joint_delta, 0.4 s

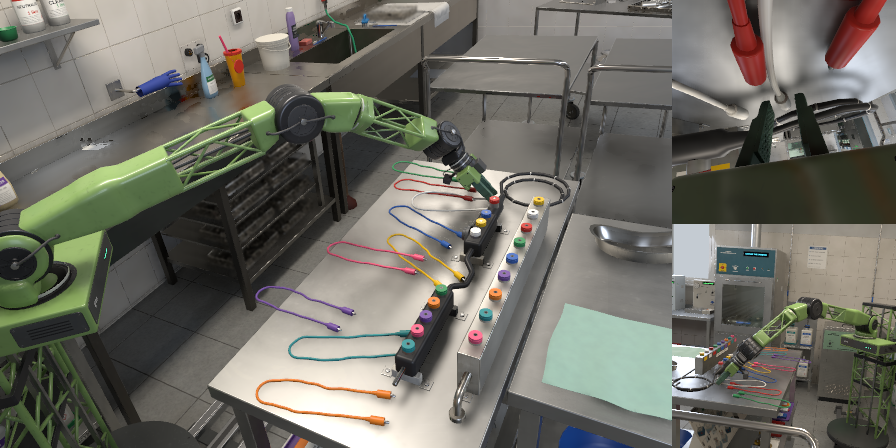R joints -10 75 45 -46 37 75, 1277 97 10, 55 -35 -76, 54 84 0, 28. Torso joints 774. Base. Camera 565 -1117 829, 16 83 -53, 96 -26 -12

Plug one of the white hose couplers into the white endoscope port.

R500499501498499502472 B500500500
